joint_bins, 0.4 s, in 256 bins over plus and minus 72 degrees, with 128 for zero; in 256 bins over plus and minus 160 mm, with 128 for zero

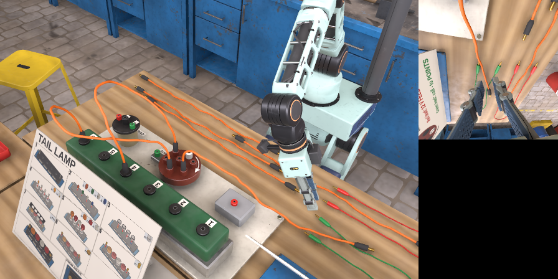R joints -9 29 7 91 22 66 70, 488 233 125, -17 36 -92, -90 -43 0, 21. Torso joints 302. Base. Camera 1143 438 905, -57 -47 -68, -65 76 2

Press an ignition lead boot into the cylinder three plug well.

137 143 140 136 157 116 111 38 128 128 128 128
